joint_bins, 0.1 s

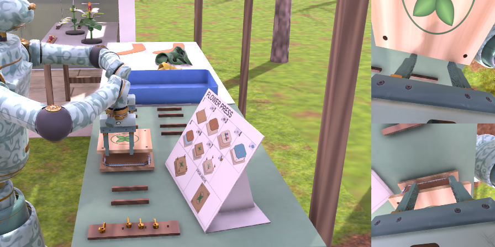R joints 96 44 -84 109 122 -113 11, 495 -192 82, 1 0 -100, -100 -2 -1, 66. L joints 97 13 -86 93 122 -114 28, 493 8 82, 0 0 -100, -100 -2 0, 66. Torso joints 229. Base. Camera 563 -1607 735, 10 93 -37, 100 -10 2

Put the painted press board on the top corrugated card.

125 128 129 127 122 131 126 153 127 126 127 124 125 128 126 153 128 128 128 128
